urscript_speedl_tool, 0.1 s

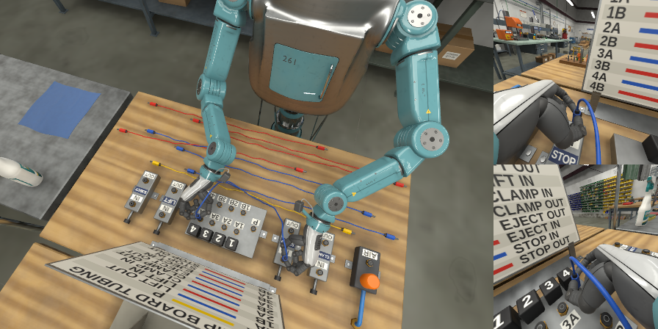R -151 734 150, 13 66 -74, -98 -1 -18, 3, tips 18 34 107, 19 58 108, 6 46 62. L 104 728 32, -70 68 -21, -28 0 96, 3, tips 17 -34 107, 18 -58 108, 6 -45 62. Base. Camera 806, 0 91 42, 100 0 0

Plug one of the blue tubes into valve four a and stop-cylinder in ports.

speedl(in_tool([-0.003, 0.004, -0.001, 0.00, 0.00, 0.00]), a=5) # right
rq_move(255) # right
set_thumb([0.000, 0.000, 0.000]) # right
set_index([0.000, 0.000, 0.000]) # right
set_middle([0.000, 0.000, 0.000]) # right
speedl(in_tool([-0.005, 0.001, 0.000, 0.02, 0.02, 0.03]), a=5) # left
rq_move(255) # left
set_thumb([0.000, 0.000, 0.000]) # left
set_index([0.000, 0.000, 0.000]) # left
set_middle([0.000, 0.000, 0.000]) # left
set_base([0.000, 0.000, 0.00])
